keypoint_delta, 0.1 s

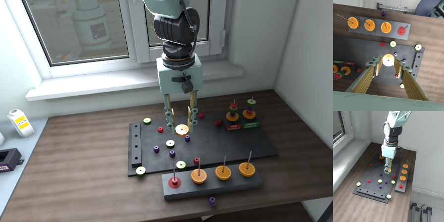R 18 500 560, 1 100 2, -99 1 -11, 45. Base. Camera 659, -4 61 79, 100 7 0

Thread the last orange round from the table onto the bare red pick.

R489486451492500495501498496 B500500500
